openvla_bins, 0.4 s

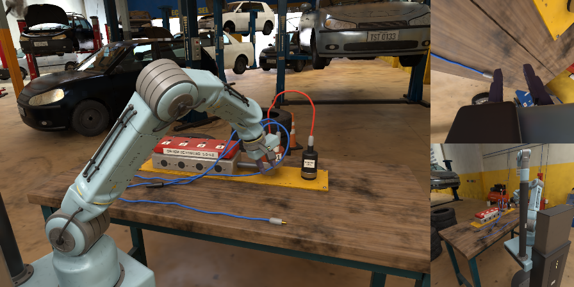R 153 81 943, 35 85 40, 78 -50 38, 33. Base. Camera 529, -5 -94 -33

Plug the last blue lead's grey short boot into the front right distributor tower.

130 155 99 83 107 98 118 128 128 128
